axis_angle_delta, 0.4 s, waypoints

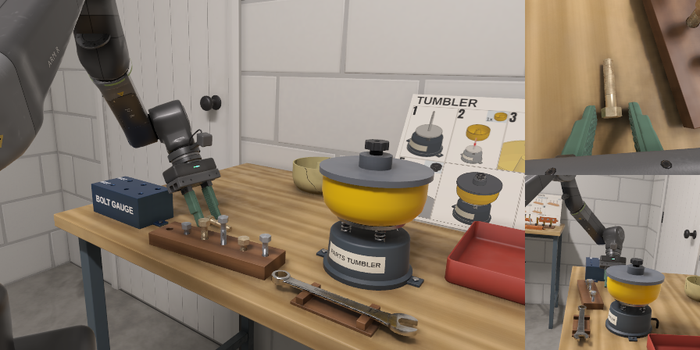R 508 -353 16, -44 -23 -87, -46 89 0, 34. Base. Camera -278 -151 318, 89 -37 -25, -38 -93 1

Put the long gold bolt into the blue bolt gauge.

position: -0.1 0.1 0.1; rotation: -0.19 0.52 0.83 0.4; gripper: 0.0
base: 0.0 0.0 0.0
